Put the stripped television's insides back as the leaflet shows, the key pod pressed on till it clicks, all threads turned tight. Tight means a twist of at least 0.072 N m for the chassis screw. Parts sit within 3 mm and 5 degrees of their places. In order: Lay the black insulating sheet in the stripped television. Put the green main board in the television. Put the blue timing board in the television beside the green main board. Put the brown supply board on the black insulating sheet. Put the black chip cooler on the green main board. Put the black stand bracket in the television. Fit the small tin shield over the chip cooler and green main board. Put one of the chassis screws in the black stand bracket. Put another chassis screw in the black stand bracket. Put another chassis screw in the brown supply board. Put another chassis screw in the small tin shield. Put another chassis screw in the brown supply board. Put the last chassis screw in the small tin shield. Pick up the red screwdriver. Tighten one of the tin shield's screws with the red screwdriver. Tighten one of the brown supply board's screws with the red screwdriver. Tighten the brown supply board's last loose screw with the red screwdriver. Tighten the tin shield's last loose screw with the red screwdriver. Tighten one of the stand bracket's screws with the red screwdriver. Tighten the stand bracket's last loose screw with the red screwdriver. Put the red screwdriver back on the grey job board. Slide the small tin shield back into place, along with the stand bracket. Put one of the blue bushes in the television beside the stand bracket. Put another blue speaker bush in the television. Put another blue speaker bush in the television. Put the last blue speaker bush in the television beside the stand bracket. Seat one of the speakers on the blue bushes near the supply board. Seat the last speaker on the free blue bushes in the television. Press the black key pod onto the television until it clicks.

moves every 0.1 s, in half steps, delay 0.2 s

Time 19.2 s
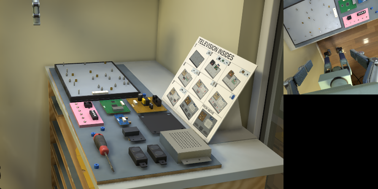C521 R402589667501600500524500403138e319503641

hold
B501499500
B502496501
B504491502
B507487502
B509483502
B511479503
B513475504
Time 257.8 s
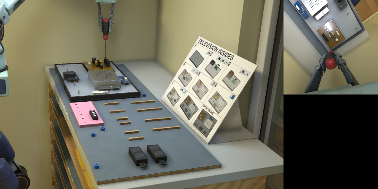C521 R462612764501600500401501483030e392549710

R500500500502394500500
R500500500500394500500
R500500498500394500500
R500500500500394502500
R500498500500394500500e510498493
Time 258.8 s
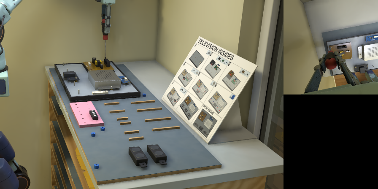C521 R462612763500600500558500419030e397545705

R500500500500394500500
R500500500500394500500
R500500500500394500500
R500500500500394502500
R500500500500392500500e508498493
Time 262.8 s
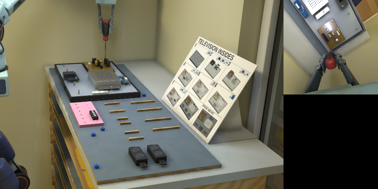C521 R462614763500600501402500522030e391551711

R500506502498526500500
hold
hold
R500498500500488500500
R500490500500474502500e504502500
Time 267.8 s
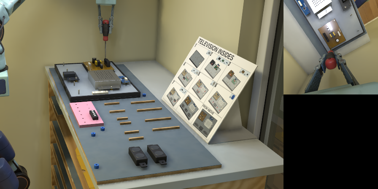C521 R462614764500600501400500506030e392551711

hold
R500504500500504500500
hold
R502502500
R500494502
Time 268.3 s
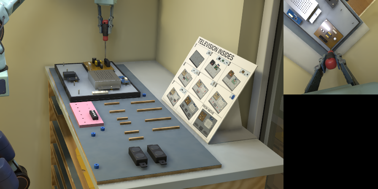C521 R462614764501600501403501523030e391551711

R500484502
R500464500
R500446498
R498452496
R500478500
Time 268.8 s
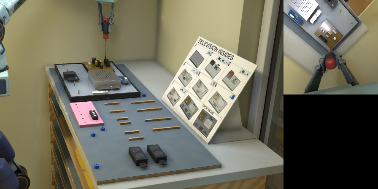C521 R462607764501600501403501523030e393550710

R500492502
hold
hold
hold
hold
B500496500
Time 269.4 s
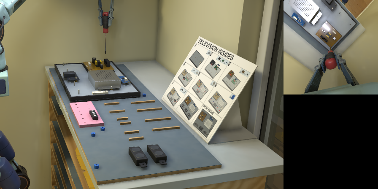C521 R462604764501600500403501523030e394549709

B500489500
B501482500
B501476500
B501471500
B500468500
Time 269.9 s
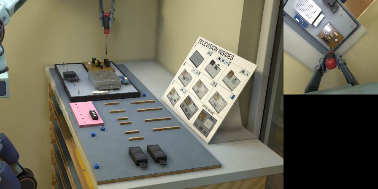C521 R465605756501600500403501523030e397549703

B500468500
B501470500
B501473500
B501478500
B500484500
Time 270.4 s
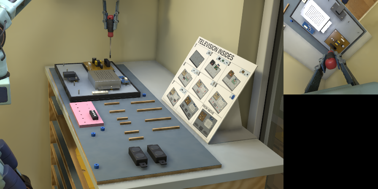C521 R470604741501600501403501523030e402549687

B500492500
hold
hold
hold
hold
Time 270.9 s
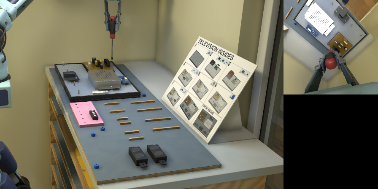C521 R472604737501600500403501523030e404549683

hold
R492500495500468500500
R481500491500434500500
R477498490500410500500
R481498489500394500500
R483500489500386502500
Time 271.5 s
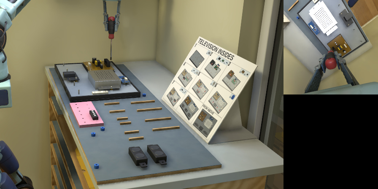C521 R469605736501600501400501490030e399545682

R483498489500386502500e487478489
R483498489500386500500e485478489
R481500491500388500500
R481498489500388500500
R481498489500384500500
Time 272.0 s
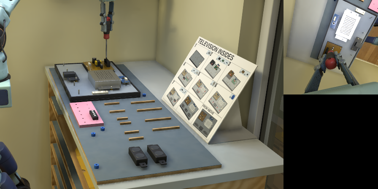C521 R465604733500600501461501408030e396538678

R481500489498386500500
R483500489498386500500e495480482
R483500489500386502500e495480482
R481500489500384502500
R481502489500384500500
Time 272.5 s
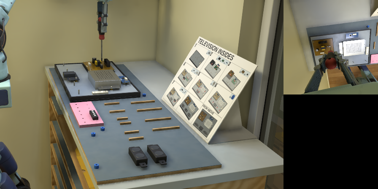C521 R460605730500600500563500423030e394531672

R483502491500388500500
R483502489500386500500
R483502489500386500500e498480476
R481502489500386502500e498482476
R481504491500388502500e502484476
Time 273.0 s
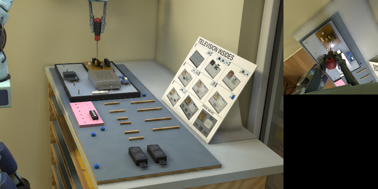C521 R455605727500600500598500521030e394524664

R485506491500386500500e504484476
R485508491500386500500e506486475
R485510493502386502500e508488477
R487514493502392502500
R492516495500424500500
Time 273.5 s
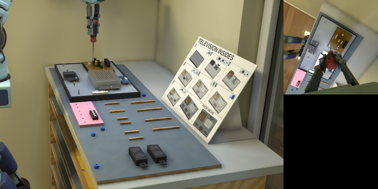C521 R450607725501600500526500596030e395520658

R496516496500454500500
R498512500500480500500
R500504500500494500500
hold
hold
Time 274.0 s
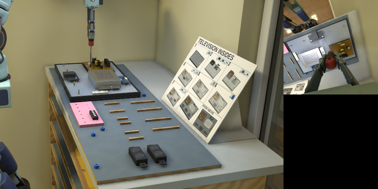C521 R449611724500600501476500597030e397519656

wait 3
R500502502
R498504502
R498506502
R500506500
R500506500
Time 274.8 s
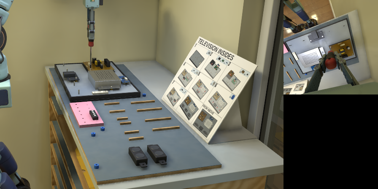C521 R449612724500600500475500597030e397520656

R500506500500508500500
R500504500500548500500
R500500500500592500500
R500500500500612500500e479504516
R500500500500614500500
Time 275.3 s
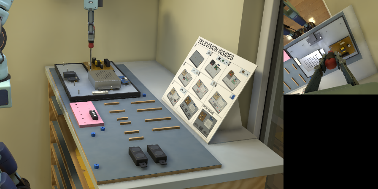C521 R449613724500600501512499599030e396520658

R500500502500614500500
R500500502500614500500
R500500500500616500500e479506518
R500500500500618500500
R500500500500616498500
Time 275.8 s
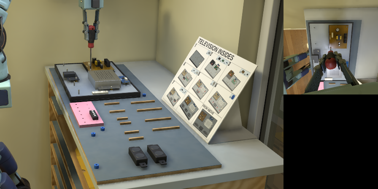C521 R449613724500600500594500535030e390522662

R500500500500616498500
R502500500500616500500e479510520
R502500500500616500500
R500500500500614498500
R500500500500614498500
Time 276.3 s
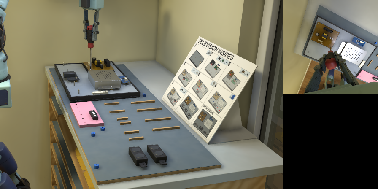C521 R449613724499600500573501431030e385524667

R500500500500616498500e476514524
R500500500498614498500
R500500500498614498500
R500500498498616498500
R500500498500616498500e476520524
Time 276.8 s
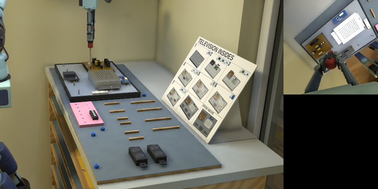C521 R449613724500600500472500404030e380527672

R500500498498616498500
R500500500498616498500
R500500500496616498500e480526527
R500500500498616498500
R498500500498606498500e482528523
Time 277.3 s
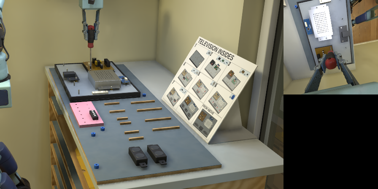C521 R449613724500600501402500482030e374533678

R500500500498566500500
R500500500498522500500
R500500498
hold
hold
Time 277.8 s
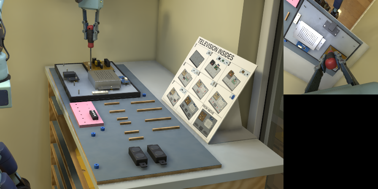C521 R448613724500600501406500533030e372537681

hold
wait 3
R500494500498490500500
R500488500498476500500
R500490498500456500500
R500496500502438500500
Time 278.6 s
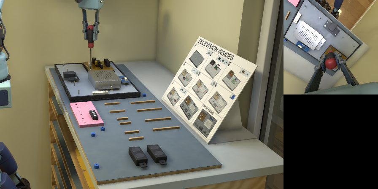C521 R448612724500600500404500527030e372536681

R500500500500418500500e511484487
R500500500500402502500
R500500500500398502500
R502498500502394500500e515480479
R500498500502394500500
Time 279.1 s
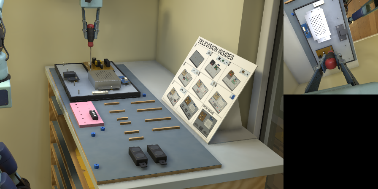C521 R449612724500600500410500456030e376531676

R500500500500394500500
R500500500500394500500
R500500500502396500500e517486483
R500498500500394500500
R500500500500392500500
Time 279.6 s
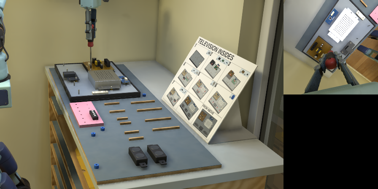C521 R449612724500600500489500401030e381526670

R502500500500394500500
R500500500500396500500e517490485
R500498502500396500500
R500500500500394500500
R500500500500394500500e517492485
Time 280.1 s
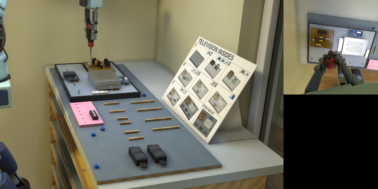C521 R449612724500600500579500438030e386523666

R500498500500392502500
R500500500500394500500
R500500500502396500500e513494487
R498498500502396500500
R498500500500394500500
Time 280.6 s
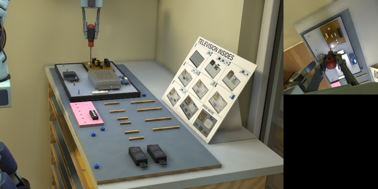C521 R449612724500600500594500535030e391521661

R500500500500394500500
R500500500500404500500
R500498498500440500500
R500498498500478500500
R500500500
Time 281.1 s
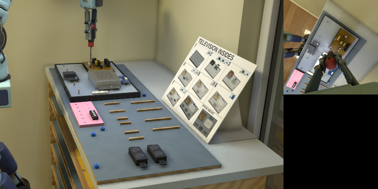C521 R449612724500600500528499596030e395520658

hold
hold
hold
R500504500
R498508500
R498508500
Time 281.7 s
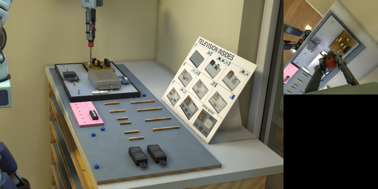C521 R449612724500600501524499597030e395520658

R498506500500508500500
R500504500500548502500e489504511
R500504502500592502500
R500504502500612500500
R498504502500614500500
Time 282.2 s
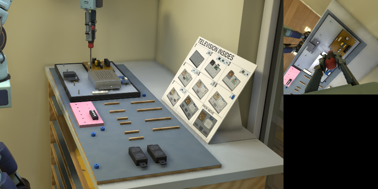C521 R449613724500600501547499588030e393521660

R500504500500616500500e479508518
R500504502500618500500
R500504502500616500500
R500504500500616500500
R500504500500616500500e477510522
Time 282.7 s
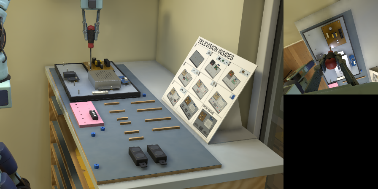C521 R449613724500600500600500499030e388523664

R500504500500616500500
R500504500498616500500
R500504500498616500500
R500504500498614498500e476516524
R500504500498618498500
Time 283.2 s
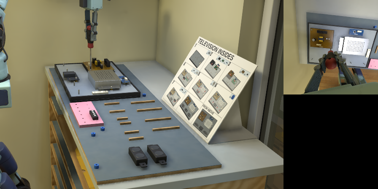C521 R449613724499600500546501411030e383525669

R500504500498618498500
R500504498500614500500e476520524
R500504498500616500500
R498504500498616498500
R498504502496614500500
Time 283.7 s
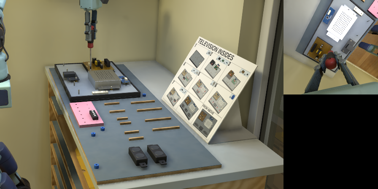C521 R449613724499600502441501419030e377530675

R500504500498616500500e480528529
R498504500498616500500
R498504500498608500500
R498504502498566500500
R498504500498524500500
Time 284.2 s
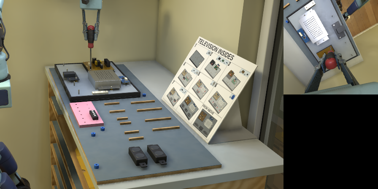C521 R449613724500600501401500514030e372536681

hold
hold
R500496500500488502500
R500490500500474502500
R500490500500456500500
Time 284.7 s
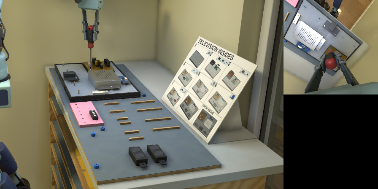C521 R448613724500600501405500532030e372536681

R502494498500438500500e507490491
R500498500500418500500
R500500500500402500500
R500500498500396500500
R502500500502396500500
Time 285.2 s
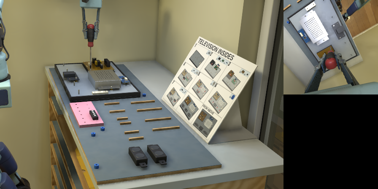C521 R448612724500600500403500474030e375532677

R500500500502396500500e515484481
R500498500500394500500
R500498500500394500500
R502500500500394500500
R502500500502394500500e517486483
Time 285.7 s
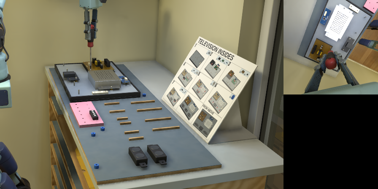C521 R449612724500600500470500405030e380527672

R500500500502396500500
R500500500500394500500
R500500500500394500500
R500498502500394500500
R500498500500396500500e513492487
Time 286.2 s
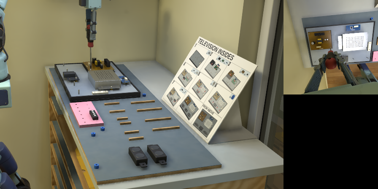C521 R449612724500600500572500431030e385524666

R500500500502396500500
R498500502502394500500
R500500500500394500500
R500500500500394500500e515496489
R500500500500394500500
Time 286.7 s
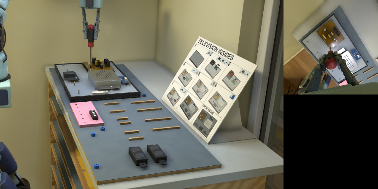C521 R449612724500600501599500514030e390521662

R498498500500394500500
R500498500500394500500
R500500500500402500500
R500500500502440500500
R500500498502480500500
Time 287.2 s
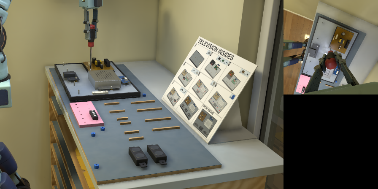C521 R449612724500600500541500591030e394520658

R500500498500496500500
R500500500
hold
hold
R498504500
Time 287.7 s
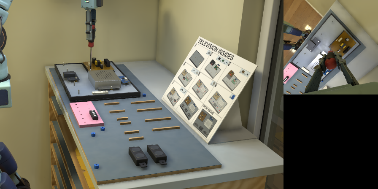C521 R449612724500600501524499597030e395520658

R498508500
R498508500
R500506500500508500500e495504508
R500506500500548500500e489506513
R500506500500592500500
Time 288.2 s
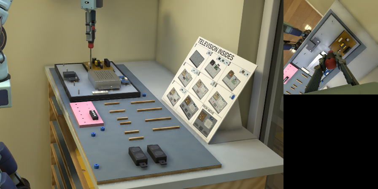C521 R449613724500600501526499597030e394520658

R500506500500612500500
R500506502500614500500
R500506502498618500500e480510524
R502506502500618500500
R500506500500618500500
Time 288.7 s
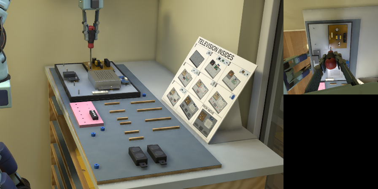C521 R449613724500600500595500532030e390522662

R500506500500616500500e477510520
R500506500500618500500
R500506500498616500500
R500506500500618500500
R500506500500616500500e476514524
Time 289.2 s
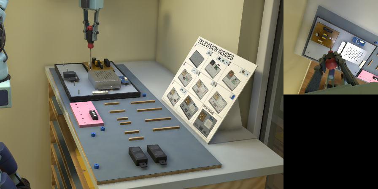C521 R449613724500600500572500430030e385524667

R500506500498616500500
R500506500498616498500
R500506500498618498500
R500506500498616500500e478522526
R500506500498616500500
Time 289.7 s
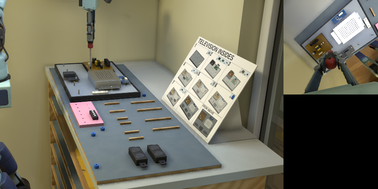C521 R449613724500600501460501408030e379528672

R498506500498616498500
R498506500498616498500e476526528
R500506500498616500500
R500506500498618500500
R498506500498610500500e482530525
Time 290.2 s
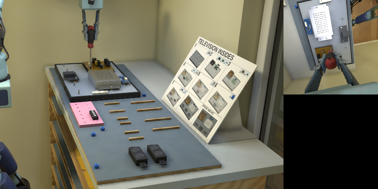C521 R449613724500600501402500481030e374533679

R498506500498566500500
R498506500498524500500
hold
R500506500
hold
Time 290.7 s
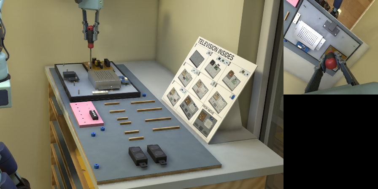C521 R448613724500600501406500533030e371537682

R500498500498490500500
R500490500500476500500
R500490498500456500500
R500494498500438500500
R500498500500420500500e511484485
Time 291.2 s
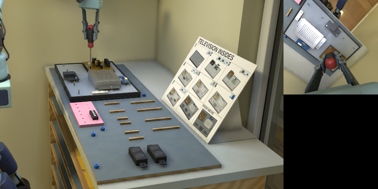C521 R448612724500600501401500514030e372535680

R502500500500402500500
R500500500500394500500
R500498500502396500500e517480481
R500498500502394500500
R502500500500396500500
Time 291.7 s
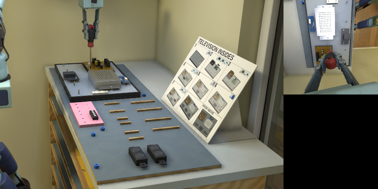C521 R449612724500600501428500431030e376530675

R502500500500394500500
R500500500500394500500e517486483
R500498500500396500500
R500500500500394500500
R502500500500392500500
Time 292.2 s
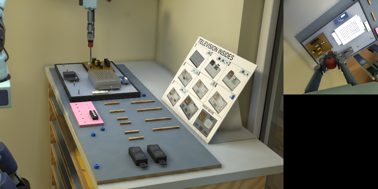C521 R449612724500600500519500402030e381526670

R500500500500394500500e515490485
R498498500500396500500
R498500500500394500500
R500500500500394502500
R500500500500394502500e517494487
